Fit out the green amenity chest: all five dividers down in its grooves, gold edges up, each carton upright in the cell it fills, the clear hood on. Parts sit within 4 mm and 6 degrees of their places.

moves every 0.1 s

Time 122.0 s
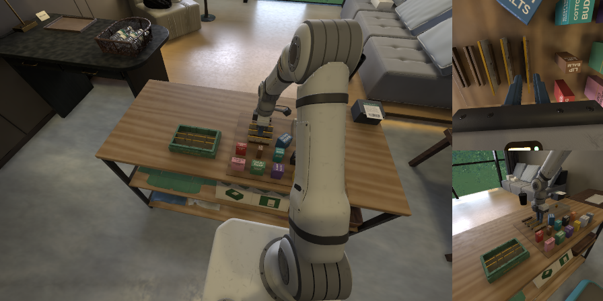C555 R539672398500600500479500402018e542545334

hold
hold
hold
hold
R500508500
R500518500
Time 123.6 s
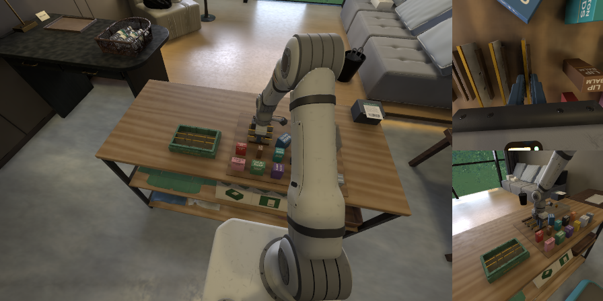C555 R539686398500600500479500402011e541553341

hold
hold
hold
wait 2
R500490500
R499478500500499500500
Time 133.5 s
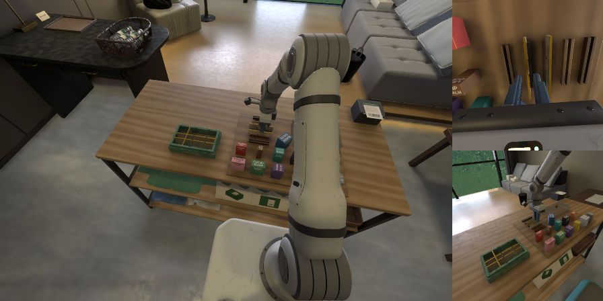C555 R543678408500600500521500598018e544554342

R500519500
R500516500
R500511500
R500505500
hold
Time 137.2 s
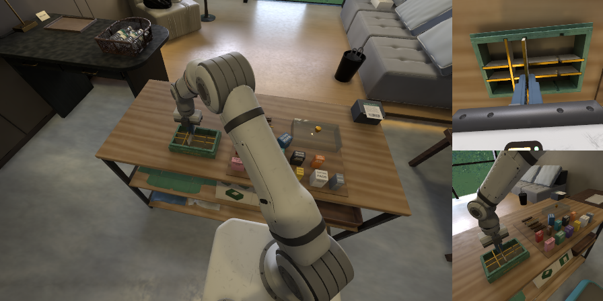C555 R459673398500600500598500479003e500559333

hold
hold
hold
hold
R500500500
R500500500501500499500
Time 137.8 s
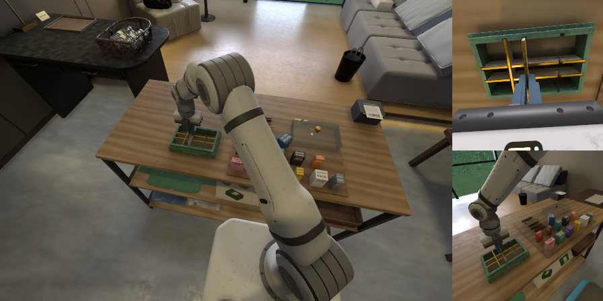C555 R459673398500600500598500479003e500560334

R500500500503500499500
R499501500504500499500
R500503500
R500504499
hold
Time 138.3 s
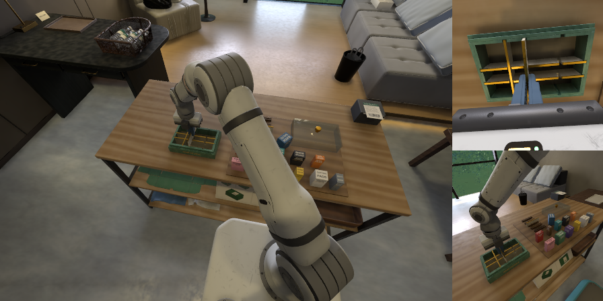C555 R459675398501600504598500479003e499559333

R500501499
R500503499498500501500
R500505500497500501500
R500506501
R500506500499500500500
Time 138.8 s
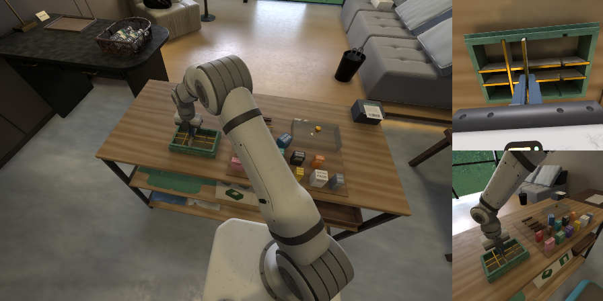C555 R459677398500600501598500479003e499561334

R500505500
R500505500
R500505500
R500504500
R500504500
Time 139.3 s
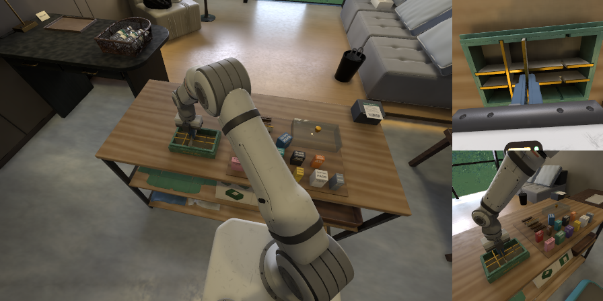C555 R459680398500600501598500479003e498563335

R500505500
R500505500
R500505500
R500505500
R500505500
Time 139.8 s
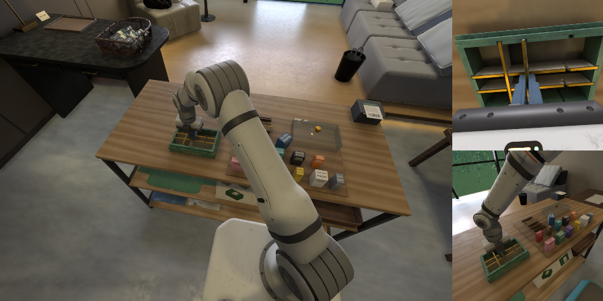C555 R459682398500600501598500479003e498565336

R500505500
R500505499
R500505499
R500503500
R500501500
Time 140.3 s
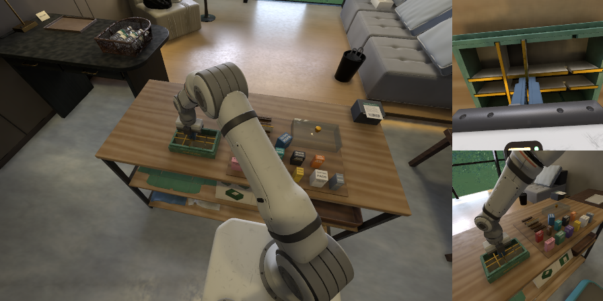C555 R459685398500600501598500479003e497566337

hold
hold
R500500500500500500515
hold
hold
hold
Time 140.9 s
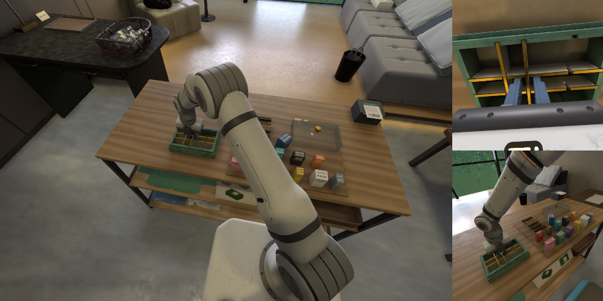C555 R459685398500600501598500479018e497566337

hold
hold
R501494500
R501484500
R501471500
R501459500500501500500
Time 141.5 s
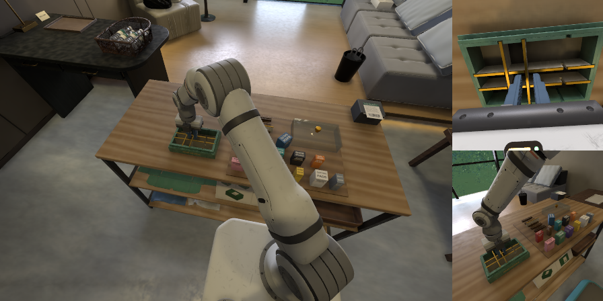C555 R459680398500600501598500479018e499562335

R511458503500506500500
R528467507500515500500
R542480510499522500500
R547491511499525500500
R547497511500526500500
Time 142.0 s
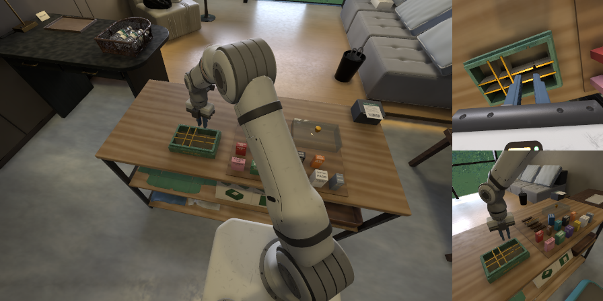C555 R475663402500600500587500451018e509552333

R547498511500526500500
R547499511500526499500
R547500512500525499500
R547500512500525500500
R548500511500526500500
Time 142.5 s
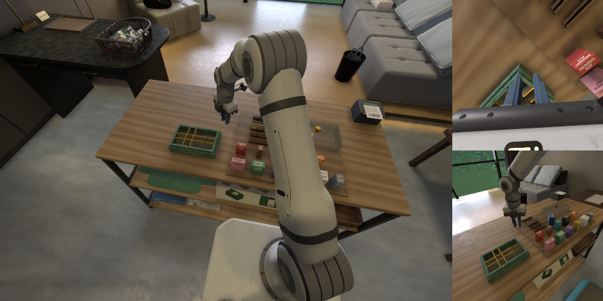C555 R501663408500600500554500416018e523550336

R547500511500526500500
R547501512500525499500
R547503512500525499500
R547505511500525500500
R546511510500525500500
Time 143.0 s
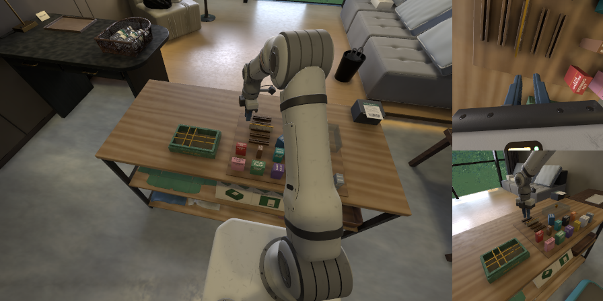C555 R527664415500600500509500400018e536551339

R544518510500524500500
R535522509500519499500
R521524505500511499500
R509518502501505500500
R502508500
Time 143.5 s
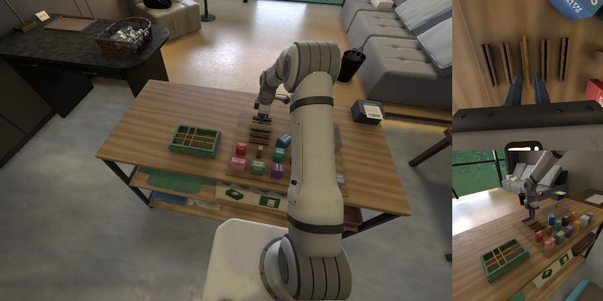C555 R543675418500600500479500402018e544559345

hold
hold
R500500500
R500503500
R500509500
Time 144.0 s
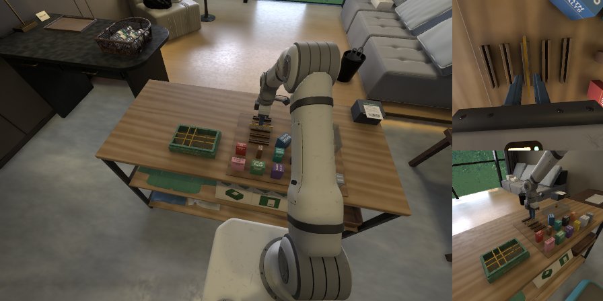C555 R543676418500600500479500402018e544559345

R500515500
R501519500
R501518500
R500514500
R499508500
